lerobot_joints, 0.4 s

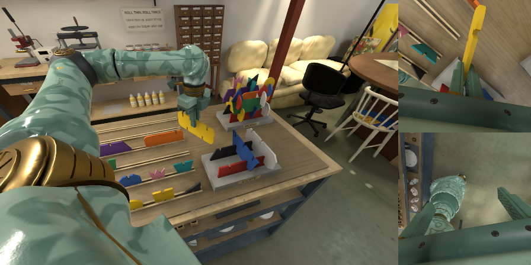R joints 150 63 -124 124 154 -112 91, 354 -289 293, 0 0 -100, 0 -100 0, 110. L joints 120 74 -112 111 130 -108 -16, 418 394 180, 1 1 -100, 100 7 1, 5. Torso joints 357. Base. Head 46 41. Camera 118 61 522, 52 54 -66, 72 -69 0
{"right_j1.pos": 150.5, "right_j2.pos": 63.0, "right_j3.pos": -123.7, "right_j4.pos": 124.3, "right_j5.pos": 154.0, "right_j6.pos": -111.5, "right_j7.pos": 90.9, "right_grip.pos": 100, "left_j1.pos": 119.8, "left_j2.pos": 74.0, "left_j3.pos": -112.1, "left_j4.pos": 110.6, "left_j5.pos": 130.0, "left_j6.pos": -107.6, "left_j7.pos": -16.3, "left_grip.pos": 5, "t1.pos": 357.5, "forward.pos": 0.0, "left.pos": 0.0, "turn_left.pos": 0.0, "pan.pos": 46.0, "tilt.pos": 40.9}

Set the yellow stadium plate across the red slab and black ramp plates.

{"right_j1.pos": 150.5, "right_j2.pos": 63.0, "right_j3.pos": -123.6, "right_j4.pos": 124.4, "right_j5.pos": 154.0, "right_j6.pos": -111.5, "right_j7.pos": 90.9, "right_grip.pos": 100, "left_j1.pos": 116.2, "left_j2.pos": 60.3, "left_j3.pos": -106.7, "left_j4.pos": 114.0, "left_j5.pos": 131.9, "left_j6.pos": -104.6, "left_j7.pos": -28.2, "left_grip.pos": 0, "t1.pos": 357.5, "forward.pos": 0.0, "left.pos": 0.0, "turn_left.pos": 0.0, "pan.pos": 46.0, "tilt.pos": 40.9}
